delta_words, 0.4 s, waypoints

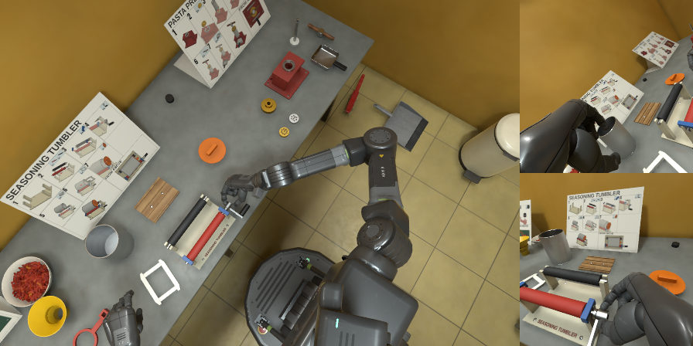R -109 1128 235, -37 75 -55, -83 0 56, 5, tips 11 32 124, 18 58 124, 6 45 63, -10 43 56, -22 42 51. L -338 985 -67, -16 89 43, 31 46 -83, 25, tips 15 -19 124, 15 -75 125, 6 -44 74, -10 -40 66, -21 -39 60. Base. Camera 1225, -1 96 29, 100 1 0

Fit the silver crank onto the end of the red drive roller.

R left 1 down 2 near 2 tipaway 0 open 7t501495500i500506500m500500501r500500500l500500500 L left 1 near 1 tipaway 0 open 1t500500500i500500500m500500499r500500500l500500500 B500500500
